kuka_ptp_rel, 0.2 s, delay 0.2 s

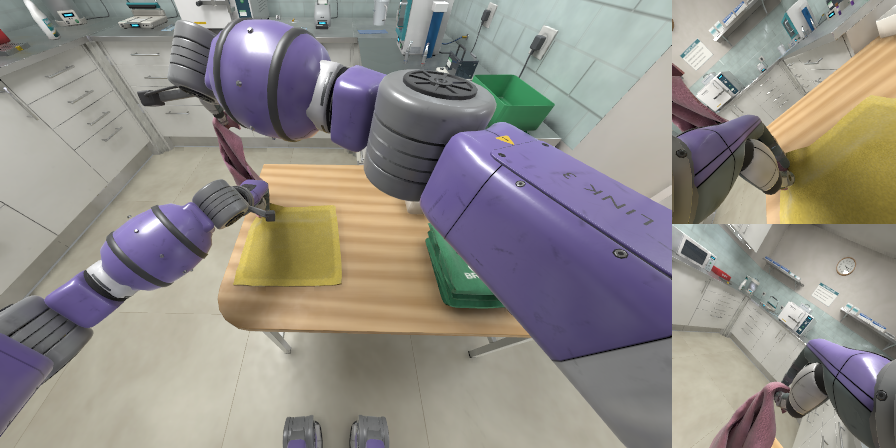R joints 115 -16 -85 50 39 -54 59, 653 247 1068, 35 13 -93, 86 35 37, 0, tips 16 40 122, 16 58 124, 7 45 63, -10 43 56. L joints 58 42 -46 103 16 -62 47, 580 196 844, 20 5 -98, -98 5 -20, 1, tips 15 -35 124, 16 -58 125, 6 -44 75, -10 -40 66. Torso joints 434. Base. Head 0 52. Camera 160 0 1311, 62 0 -78, 0 -100 0

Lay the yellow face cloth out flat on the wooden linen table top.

R: PTP_REL {A1 -0.01, A2 0.11, A3 0.00, A4 0.22, A5 -0.05, A6 -0.08, A7 0.09}
L: GRIP(0.9)
